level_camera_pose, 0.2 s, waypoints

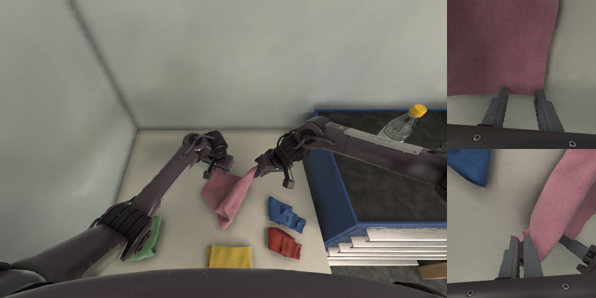R 134 673 368, -32 94 11, -93 -29 -21, 5. L -18 741 423, 5 99 11, -91 0 42, 34. Base. Head 0 54. Camera 1572, 0 82 58, 100 0 0
R533668342468594511407471479005 L496685356505599511409500542034 B500500500 E500500

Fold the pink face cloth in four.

R534668342468594511407471479006 L495687355504599511409500541034 E502499
